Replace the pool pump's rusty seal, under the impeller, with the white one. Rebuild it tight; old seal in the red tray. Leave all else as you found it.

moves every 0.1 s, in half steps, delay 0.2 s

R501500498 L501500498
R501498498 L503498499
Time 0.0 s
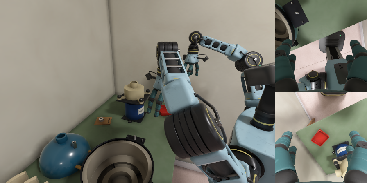C525 R580567455500600499429500430112t519434631i519566631m481566631r481434631e646542430 L524575376500600500571500570112t519566631i519434631m481434631r481566631e525549305

R501492498e497494501 L503492499e499494502
R503484499e499486502 L503484499e499486502
R503476499e499476502 L501476498e499476502
R503468499e499468502 L501468498e500468500
R501460498e499460502 L501460498e500460500
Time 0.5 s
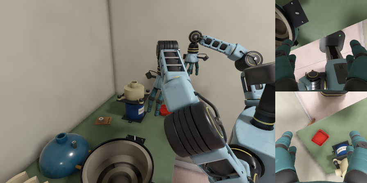C525 R580566455500600499429500430112t519434631i519566631m481566631r481434631e646541430 L524573376500600500571500570112t519566631i519434631m481434631r481566631e525549305

R501450498e497452501 L503450499e500452500
R501442498e497446501 L503442499e501446503
R503436499e496442500 L503436499e502442504
R503432499e494442498 L501432498e502440504
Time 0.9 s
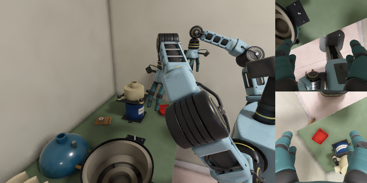C525 R580559455500600499429500430112t519434631i519566631m481566631r481434631e646536430 L524567376500600500571500570112t519566631i519434631m481434631r481566631e525543305

R504434498e494442498 L501434498e502440504
R502438497e496444500 L501438498e501442503
R501440498e497444501 L501440498e501444503
R501440498e497444501 L501440498e499444502
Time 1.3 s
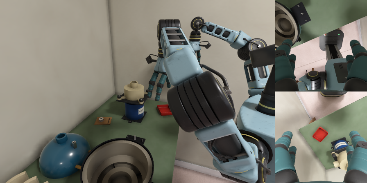C525 R580549455500600499429500430112t519434631i519566631m481566631r481434631e645526430 L524556376500600500571500570112t519566631i519434631m481434631r481566631e526533306

R503440499e497444501 L503440499e499442502
R503444499e499444502 L504444498e499444502
R503444499e499444502 L504444498e499444502
R501444498e499444502 L502444497e500444500
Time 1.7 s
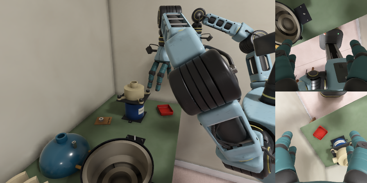C525 R580540455500600499429500430112t519434631i519566631m481566631r481434631e645517430 L524547376500600500571500570112t519566631i519434631m481434631r481566631e526524306

R501442498e497444501 L501442498e499442502
R501442498e499444502 L501442498e499442502
R501440498e497442501 L501440498e499442502
R504442498e500442500 L503442499e499442502
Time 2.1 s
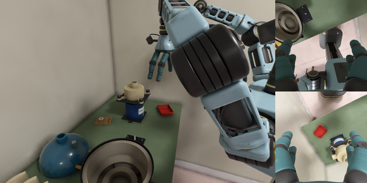C525 R580531455500600499429500430112t519434631i519566631m481566631r481434631e645508430 L524538376500600500571500570112t519566631i519434631m481434631r481566631e526515306

R504444498e500442500 L503444499e499442502
R504442498e499444502 L503442499e501442503
R503442499e497444501 L501442498e501442503
R501442498e497444501 L501442498e499444502
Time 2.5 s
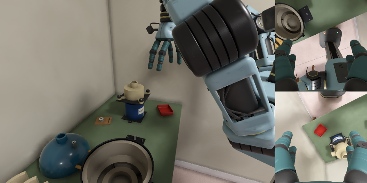C525 R580522455500600499429500430112t519434631i519566631m481566631r481434631e645499430 L524529376500600500571500570112t519566631i519434631m481434631r481566631e526506306

R501444498e497444501 L501444498e499444502
R501442498e497444501 L502442497e499444502
R501442498e497444501 L504442498e499444502
R503442499e499444502 L504442498e499444502
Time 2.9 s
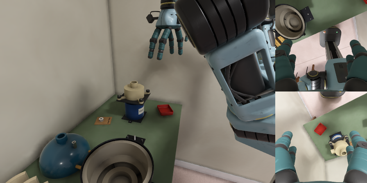C525 R580512455500600499429500430112t519434631i519566631m481566631r481434631e645490430 L524520376500600500571500570112t519566631i519434631m481434631r481566631e526497306

R504442498e499444502 L503442499e501442503
R504444498e499444502 L501444498e499444502
R504442498e497444501 L501442498e501444503
R501444498e497444501 L501444498e499444502
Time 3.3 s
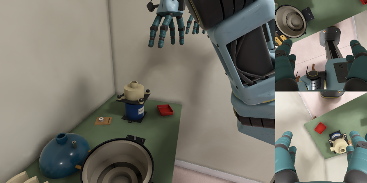C525 R580503455500600499429500430112t519434631i519566631m481566631r481434631e645481430 L524511376500600500571500570112t519566631i519434631m481434631r481566631e526488306

R501440498e497444501 L503440499e501442503
R501442498e497442501 L503442499e501442503
R503442499e499444502 L504442498e499442502
R504442498e499444502 L502442497e499442502
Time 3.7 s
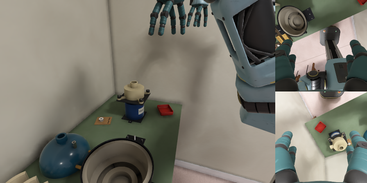C525 R580494455500600499429500430112t519434631i519566631m481566631r481434631e645472430 L524502376500600500571500570112t519566631i519434631m481434631r481566631e526479306

R504442498e497444501 L502440497e499442502
R502442497e497444501 L501442498e501444503
R501444498e497444501 L503444499e499444502
R501444498e497444501 L503444499e499444502
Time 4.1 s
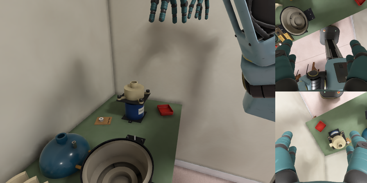C525 R580485455500600499429500430112t519434631i519566631m481566631r481434631e646463430 L524492376500600500571500570112t519566631i519434631m481434631r481566631e526470306

R503444499e499444502 L503444499e499444502
R504444498e499444502 L502444497e499444502
R504448498e502444501 L502448497e498444499
R504454498e503444502 L502454497e497446498
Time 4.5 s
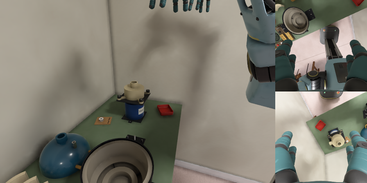C525 R580476455500600499429500430112t519434631i519566631m481566631r481434631e645454430 L524484376500600500571500570112t519566631i519434631m481434631r481566631e526461306

R503462499e503452502 L503462499e498454499
R501470498e501466503 L503470499e497466501
R501480498e499480502 L503480499e499478502
hold
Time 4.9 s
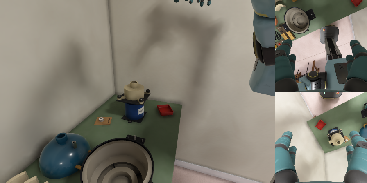C525 R580469455500600499429500430112t519434631i519566631m481566631r481434631e646445430 L524477376500600500571500570112t519566631i519434631m481434631r481566631e526452305

hold
hold
R498500499499498502500t500501500i500499500m500499500r500501500 L500498500501500498500t500499500i500501500m500501500r500499500
R476518504491482513500t500512500i500488500m500488500r500512500e498522537 L488506518509496487500t500488500i500512500m500512500r500488500e475520510
R447540508482464529500e498546570 L472516539518494471500e455538514
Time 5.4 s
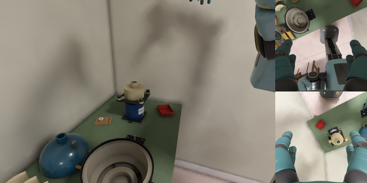C525 R580468455500600499429500430112t519434631i519566631m481566631r481434631e646442430 L524475376500600500571500570112t519566631i519434631m481434631r481566631e525449305

R409566515471444548500t500511500i500489500m500489500r500511500e497566593 L452536567530488453500t500489500i500511500m500511500r500489500e440556516
R380584520465434565500t500510499i500490499m500490499r500510499 L437554586539482440500t500489500i500511500m500511500r500489500e434568514
R362592515461436579500t500511500i500490500m500490500r500511500 L432570594543476430500t500489500i500511500m500511500r500489500e432578509
R354594508461444589500t500511500i500489500m500489500r500511500 L436580595545470427500t500489500i500511500m500511500r500489500e436586504
